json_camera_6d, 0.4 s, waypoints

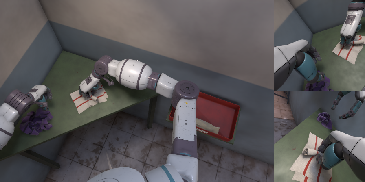R -270 17 1396, -1 43 90, -92 35 -17, 1, tips 23 52 149, 30 73 152, 6 74 152. L -472 61 1238, 5 52 86, 5 85 -52, 46, tips 21 -25 153, 30 -91 154, 6 -91 154. Base. Camera 1286, 0 -43 -90
{"right": {"position": [-0.270, 0.017, 1.396], "rotation": [0.389, 0.835, -0.388, -0.921, 0.349, -0.173], "gripper": 0.001, "thumb": [0.023, 0.052, 0.149], "index": [0.030, 0.073, 0.152], "middle": [0.006, 0.074, 0.152]}, "left": {"position": [-0.472, 0.061, 1.238], "rotation": [0.998, -0.069, -0.012, 0.052, 0.854, -0.517], "gripper": 0.046, "thumb": [0.021, -0.025, 0.153], "index": [0.030, -0.091, 0.154], "middle": [0.006, -0.091, 0.154]}, "base": [0.000, 0.000, 0.000]}

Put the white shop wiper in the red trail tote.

{"right": {"position": [-0.264, 0.015, 1.399], "rotation": [0.390, 0.835, -0.389, -0.921, 0.350, -0.171], "gripper": 0.000, "thumb": [0.024, 0.066, 0.144], "index": [0.030, 0.060, 0.149], "middle": [0.006, 0.068, 0.151]}, "left": {"position": [-0.472, 0.061, 1.238], "rotation": [0.998, -0.069, -0.012, 0.053, 0.852, -0.520], "gripper": 0.046, "thumb": [0.021, -0.025, 0.153], "index": [0.030, -0.091, 0.154], "middle": [0.006, -0.091, 0.154]}, "base": [0.000, 0.000, 0.000]}
